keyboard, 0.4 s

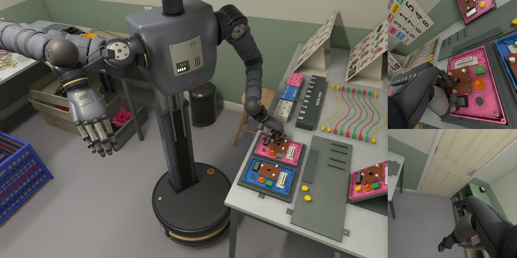R -267 475 504, 0 100 0, 51 0 -86, 96, tips 15 -12 123, 21 106 124, 4 106 125, -13 107 122, -28 104 102. L 299 912 872, -1 100 0, -100 -1 2, 9, tips 18 -30 106, 18 -64 108, 7 -43 74, -10 -40 63, -21 -39 58. Base. Camera 1740, -5 68 73, 100 7 0

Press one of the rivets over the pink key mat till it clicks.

L> r11 ring 0 0 2
